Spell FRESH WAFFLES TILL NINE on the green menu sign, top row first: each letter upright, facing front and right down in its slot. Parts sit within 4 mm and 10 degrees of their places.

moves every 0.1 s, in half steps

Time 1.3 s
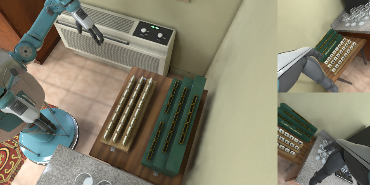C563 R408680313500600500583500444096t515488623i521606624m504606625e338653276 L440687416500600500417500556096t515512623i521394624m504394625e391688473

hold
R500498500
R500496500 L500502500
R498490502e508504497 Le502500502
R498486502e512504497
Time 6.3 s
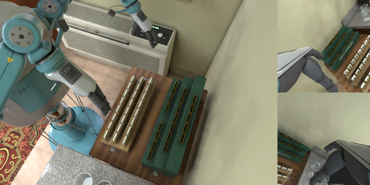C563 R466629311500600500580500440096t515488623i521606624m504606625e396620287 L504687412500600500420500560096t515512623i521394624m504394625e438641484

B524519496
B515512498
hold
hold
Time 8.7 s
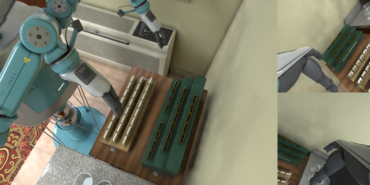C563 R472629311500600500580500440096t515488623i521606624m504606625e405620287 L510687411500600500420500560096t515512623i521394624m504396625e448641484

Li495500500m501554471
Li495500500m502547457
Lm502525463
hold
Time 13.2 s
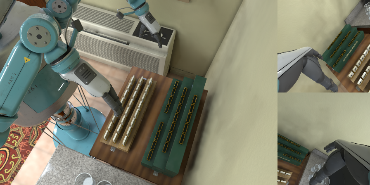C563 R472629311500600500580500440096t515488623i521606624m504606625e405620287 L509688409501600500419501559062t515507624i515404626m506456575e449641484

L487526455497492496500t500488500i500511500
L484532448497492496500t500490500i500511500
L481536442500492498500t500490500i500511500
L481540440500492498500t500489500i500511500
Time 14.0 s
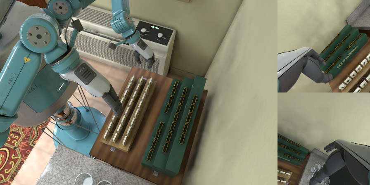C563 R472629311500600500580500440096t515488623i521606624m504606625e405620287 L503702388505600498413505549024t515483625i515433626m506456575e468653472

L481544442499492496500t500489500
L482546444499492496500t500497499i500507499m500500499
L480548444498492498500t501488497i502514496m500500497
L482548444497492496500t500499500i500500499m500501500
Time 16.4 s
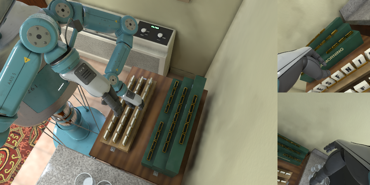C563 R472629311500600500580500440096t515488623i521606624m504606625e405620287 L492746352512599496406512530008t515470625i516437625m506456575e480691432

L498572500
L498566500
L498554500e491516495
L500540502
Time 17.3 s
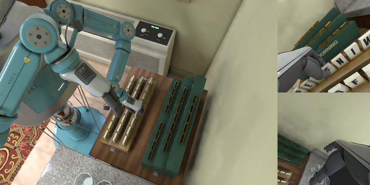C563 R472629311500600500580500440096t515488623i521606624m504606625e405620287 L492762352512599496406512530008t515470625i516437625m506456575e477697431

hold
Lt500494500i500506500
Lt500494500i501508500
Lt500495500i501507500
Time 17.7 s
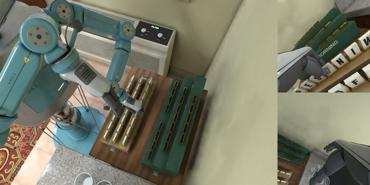C563 R472629311500600500580500440096t515488623i521606624m504606625e405620287 L492762352512599496406512530000t515463625i516443627m506456574e477697431

Lt500498499i501504498
Lt501494498i501507497m500500499
Lt501489496i501510496m500500497
L500490500t501488496i502511496
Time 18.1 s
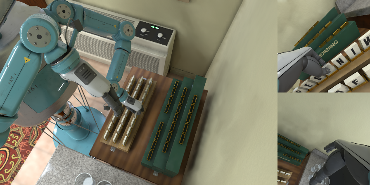C563 R472629311500600500580500440096t515488623i521606624m504606625e405620287 L492762352512599496406512530000t515462625i516444626m506456573e477697431

L500474500m500500497
L504452499m500500497
L510430501m500500497
L523414503e524458513
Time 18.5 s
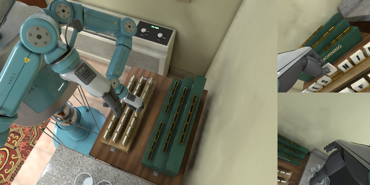C563 R472629311500600500580500440096t515488623i521606624m504606625e405620287 L493750352512599496406512530000t515462625i517444626m506456569e479694432

L539404502m500500497e528448514
L557404504
L574412505m500500497
L586424508
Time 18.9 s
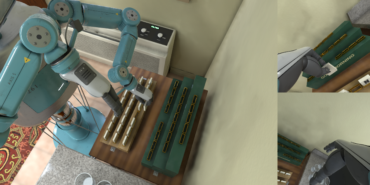C563 R472629311500600500580500440096t515488623i521606624m504606625e405620287 L506732353512599496406512530000t515462625i517444626m506456566e484683436

L596436508m500500497
L602446509500502500500
L607456511
L611464510e511470494
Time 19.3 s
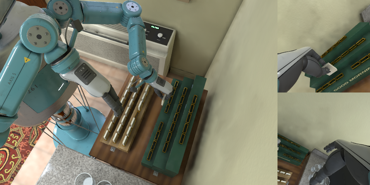C563 R472629311500600500580500440096t515488623i521606624m504606625e405620287 L527721355511599496406512531000t515462625i517444626m506456564e486675438

L613472510
L613480510
L613490510
L604496509
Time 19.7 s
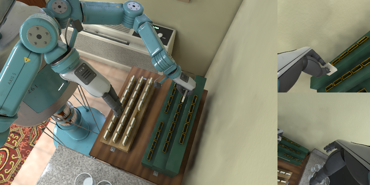C563 R472629311500600500580500440096t515488623i521606624m504606625e405620287 L548717357511599496406511531000t515462625i517444626m506456563e489672433

L588506507
L561512503
L535520503t502490496m500499499
L514518502
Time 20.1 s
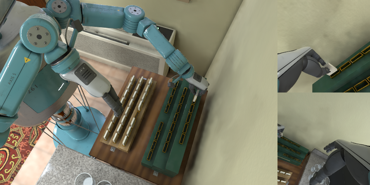C563 R472629311500600500580500440096t515488623i521606624m504606625e405620287 L563720358511599496406512531000t515462624i517444626m506455563e490672427

L504510499
hold
hold
hold
hold
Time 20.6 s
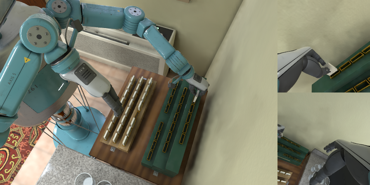C563 R472629311500600500580500440096t515488623i521606624m504606625e405620287 L563720358511599496406512531000t516463624i517445626m506455563e490673426

hold
L500506502
L500510502
L500512502
L500512500
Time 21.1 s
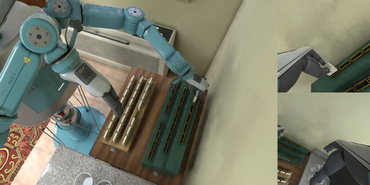C563 R472629311500600500580500440096t515488623i521606624m504606625e405620287 L563722359511599496406512531000t516463624i517445626m506455563e490673426

L500512498
L500510498
L500512500
L500510502
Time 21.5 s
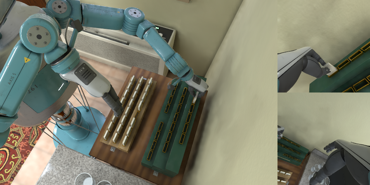C563 R472629311500600500580500440096t515488623i521606624m504606625e405620287 L563725358512599496406512531000t516463624i517445626m506455563e489674426

L500506502
L500502500
hold
hold
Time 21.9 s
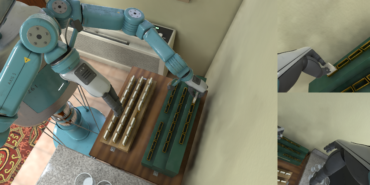C563 R472629311500600500580500440096t515488623i521606624m504606625e405620287 L563725358511599496406512531000t516463624i517445626m506455563e489675426

Lt502490497i501509497
L500502500t501495499i500504499
Lt500501500i500499500
L500498500
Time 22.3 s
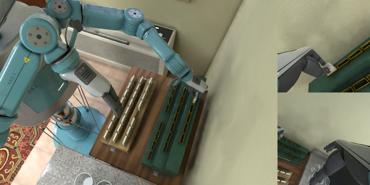C563 R472629311500600500580500440096t515488623i521606624m504606625e405620287 L563725358512599496406512531000t516463624i516444626m506455563e489675426

L500496500t500502500i500499500
L500494500t500502500i500498500
L500488500t500504500i500496500
L500478500t500505500i499494500m500502504
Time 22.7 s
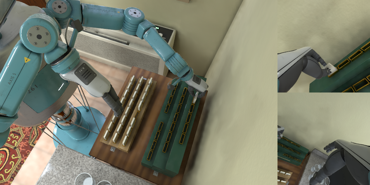C563 R472629311500600500580500440096t515488623i521606624m504606625e405620287 L563724358512599496406512531004t515467624i516440626m506455563e489674426

L496460503m500501504
L486448504m500501507e503476520
L459448512m500500504e498474543
L429462523e491480562
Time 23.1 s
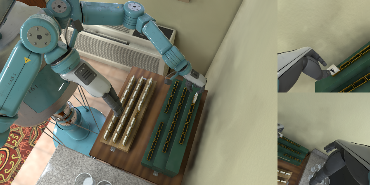C563 R472629311500600500580500440096t515488623i521606624m504606625e405620287 L557714360512599496406513531009t515470624i516436626m506456569e490670431

L408486532i500500499m500500502
L396506536m500500502
L394524536m500500502
L396534534m500500502
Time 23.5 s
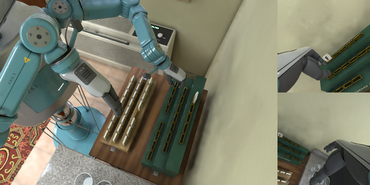C563 R472629311500600500580500440096t515488623i521606624m504606625e405620287 L536715367512599496406513531009t515470624i516436625m506456572e485669446

L396542534m500500502
L398546533m500500502
L400550533
L403554530m500500501
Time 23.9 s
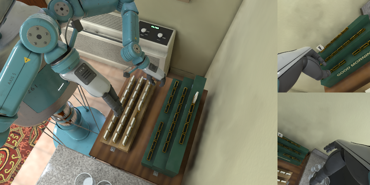C563 R472629311500600500580500440096t515488623i521606624m504606625e405620287 L518723373512599496406513531009t515470624i516436625m506457574e480669456

L405558530
L407562530e484510516
L411566529e486516512
L415570527e487526506
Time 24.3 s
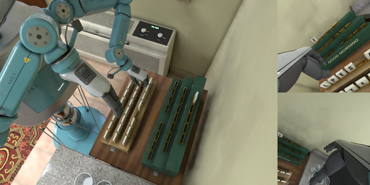C563 R472629311500600500580500440096t515488623i521606624m504606625e405620287 L496738380512599496406513531009t515470624i516436625m506457574e476672460

L417576526
L423580526
L431586522
L442590519
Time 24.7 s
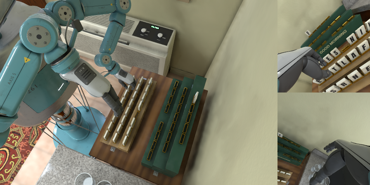C563 R472629311500600500580500440096t515488623i521606624m504606625e405620287 L480755385512599496406512531009t515470624i516436625m506457574e472681460

L457590512
L473582508
L488566504e493532483
L496550503
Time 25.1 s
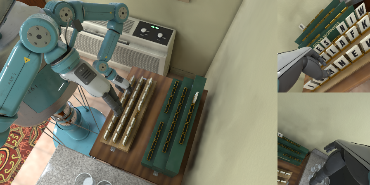C563 R472629311500600500580500440096t515488623i521606624m504606625e405620287 L476771387512599496406512531009t515470624i516436625m506457574e469690457

L500528500
hold
hold
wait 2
Lt500495500i500503500
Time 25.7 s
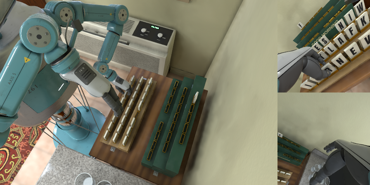C563 R472629311500600500580500440096t515488623i521606624m504606625e405620287 L476773387512599496406512531008t515470624i516436625m506457574e469692456

hold
Lt500495500i500504500
Lt500495500i500504500
Li500504500
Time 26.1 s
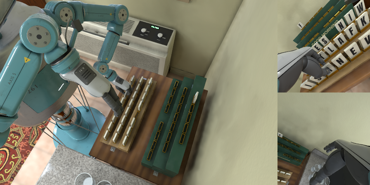C563 R472629311500600500580500440096t515488623i521606624m504606625e405620287 L476773387512599496406512531000t516463625i516441625m506457574e469692456

Lt499495500i500504500
Lt500499500i500501500
Lt500496498i500504498m500500499
Lt501492497i501508497m500500497
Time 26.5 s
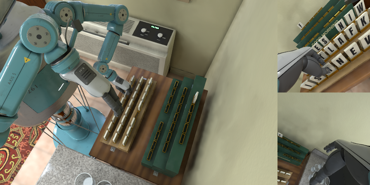C563 R472629311500600500580500440096t515488623i521606624m504606625e405620287 L476773387512599496406512531000t515462624i516443625m506457574e469692456

Lt501490496i502509497
L500490500m500500497
L500474500m500500497
L504454497i501509497m500500497
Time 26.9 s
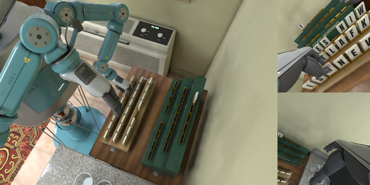C563 R472629311500600500580500440096t515488623i521606624m504606625e405620287 L475771387511599496406512531000t516461624i517443625m506456570e469690457

L511432494m500500497
L523416489
L536408483m500500497
L551408474
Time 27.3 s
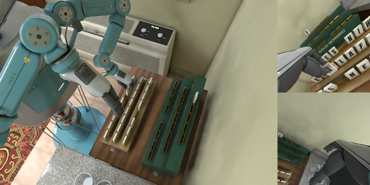C563 R472629311500600500580500440096t515488623i521606624m504606625e405620287 L481752384511599496406512531000t515461624i516443625m506456566e472683460

L564414468m500500497e525456494
L574424465e525462488
L581432462e524468482
L587438459m500499498e521480479
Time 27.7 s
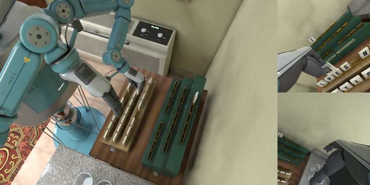C563 R472629311500600500580500440096t515488623i521606624m504606625e405620287 L497736376511599496406512531000t515461624i516443625m507456564e477675458

L588444455e522488472
L590452454
L594456454
L596460453
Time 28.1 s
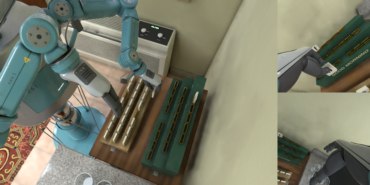C563 R472629311500600500580500440096t515488623i521606624m504606625e405620287 L516727367511599496406512531000t515461624i516443625m507455562e481673451

L596464453
L598470451
L598474451e525498436
L600478451e524494432
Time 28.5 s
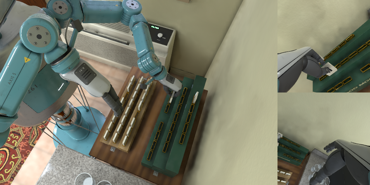C563 R472629311500600500580500440096t515488623i521606624m504606625e405620287 L537720357511599496406511531000t515461624i516443625m507455562e487673439

L600482451
L591490456
L578498464
L555506474
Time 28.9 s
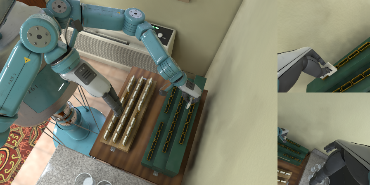C563 R472629311500600500580500440096t515488623i521606624m504606625e405620287 L555718348510599496406511531000t515461624i516443625m507455562e490673423

L532512485
L515514494
L506510499
hold
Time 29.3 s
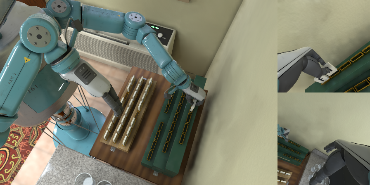C563 R472629311500600500580500440096t515488623i521606624m504606625e405620287 L558720347511599496406512531000t515461624i516443625m507455562e490673418

hold
hold
L500504500
L500508498
L500510498
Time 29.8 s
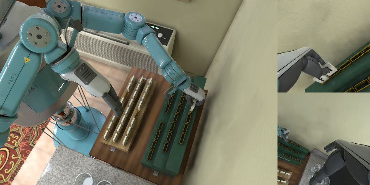C563 R472629311500600500580500440096t515488623i521606624m504606625e405620287 L558721347511599496406512531000t515461624i516443625m507455562e490674418

L500510498
L500512500
L500512500t502491497
L500512500
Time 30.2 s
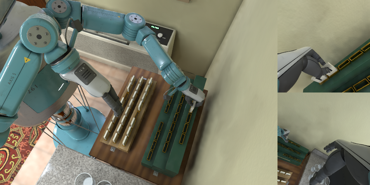C563 R472629311500600500580500440096t515488623i521606624m504606625e405620287 L558723346512599496406512531000t516461624i516443625m507455562e490675418

L498512500
L498508500
L500504500
hold
